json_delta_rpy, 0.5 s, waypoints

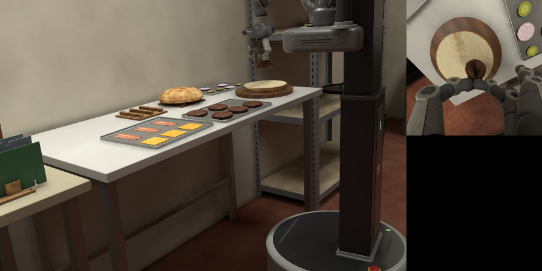R 423 -265 1007, 0 0 -100, 70 -71 0, 0, tips 0 -15 158, 30 97 176, 0 7 160, -30 94 177. Base. Camera -424 1677 1252, 51 -81 -28, -86 -51 -8

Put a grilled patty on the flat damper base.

{"arm": {"position": {"x": -1.4, "y": -25.8, "z": -22.5}, "rotation": {"roll": -0.4, "pitch": -0.2, "yaw": 0.0}, "thumb": {"thumb_x": 0.0, "thumb_y": 7.7, "thumb_z": -4.2}, "index": {"index_x": 0.0, "index_y": 0.2, "index_z": -0.1}, "middle": {"middle_x": 0.0, "middle_y": -12.0, "middle_z": -7.0}, "ring": {"ring_x": 0.0, "ring_y": -0.1, "ring_z": 0.1}}}
